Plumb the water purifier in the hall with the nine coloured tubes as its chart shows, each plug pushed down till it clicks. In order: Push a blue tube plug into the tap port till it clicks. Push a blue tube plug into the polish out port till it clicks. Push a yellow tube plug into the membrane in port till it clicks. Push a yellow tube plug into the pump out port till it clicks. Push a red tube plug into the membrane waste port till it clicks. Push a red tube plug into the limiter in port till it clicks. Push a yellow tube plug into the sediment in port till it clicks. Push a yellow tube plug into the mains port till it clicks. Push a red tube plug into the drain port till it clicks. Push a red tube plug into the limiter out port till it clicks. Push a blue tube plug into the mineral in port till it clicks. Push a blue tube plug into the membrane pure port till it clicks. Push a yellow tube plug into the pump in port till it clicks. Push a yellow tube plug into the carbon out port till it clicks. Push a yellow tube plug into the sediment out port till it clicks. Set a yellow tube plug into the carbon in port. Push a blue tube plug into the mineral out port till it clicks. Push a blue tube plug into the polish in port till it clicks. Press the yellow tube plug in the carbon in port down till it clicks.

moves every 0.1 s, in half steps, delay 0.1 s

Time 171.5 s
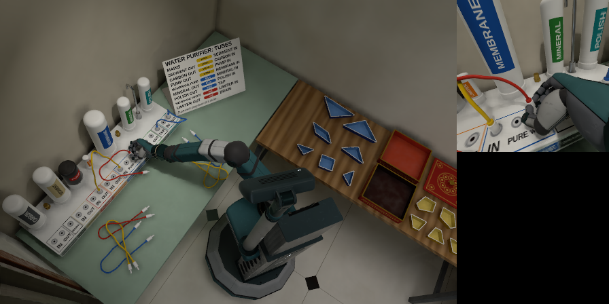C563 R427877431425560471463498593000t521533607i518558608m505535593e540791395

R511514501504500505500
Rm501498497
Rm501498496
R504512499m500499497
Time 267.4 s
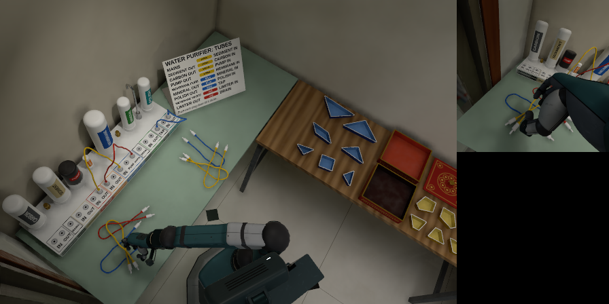C563 R448851313481590461419508559023t516521608i516574610m506544575e565769313

R491522492477530471500t500488511
R491524492479530471500t501494505
R489524491481532470500
R488524489483532470500t499499501
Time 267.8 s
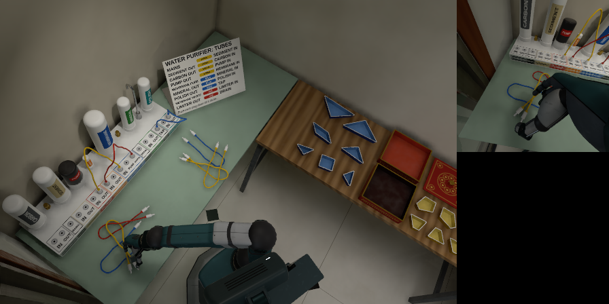C563 R447856311490586450439535571049t516504624i515591625m506544575e555769314

R491526490487532468500t500499500
R493526490489534470500t499499500
R490520488491534469500
R490514488494534471500
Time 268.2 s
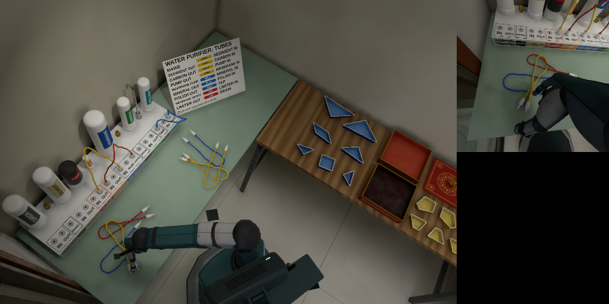C563 R445861308495581442468554578049t516503624i515591625m506544575e543771314

R490508488496534470500
R492502488497536470500
R490500488499534469500
R490500488503534468500
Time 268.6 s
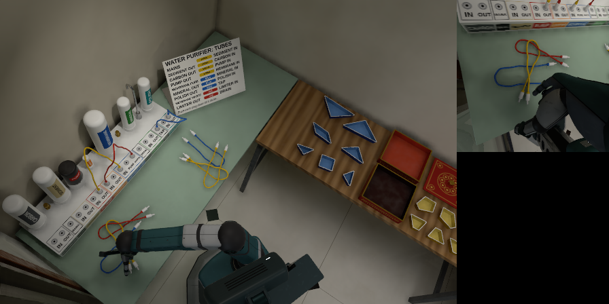C563 R443863305498580440502560580050t515503624i515591625m506544575e531775314

R490500488506534469500
R492500488508532471500
R492508488510532470500
R490518488512532469500
